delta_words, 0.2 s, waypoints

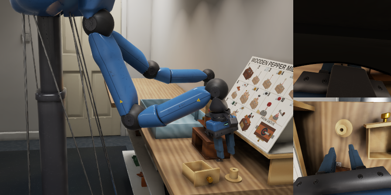R 282 427 1010, 21 98 -1, -89 19 -41, 34. L 405 487 1702, 29 96 2, 8 0 -100, 34. Base. Camera 505, 1 23 97, 100 -2 0

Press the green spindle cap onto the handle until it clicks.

R right 0 L left 1 near 1 tipaway 0 close 34 B500500500
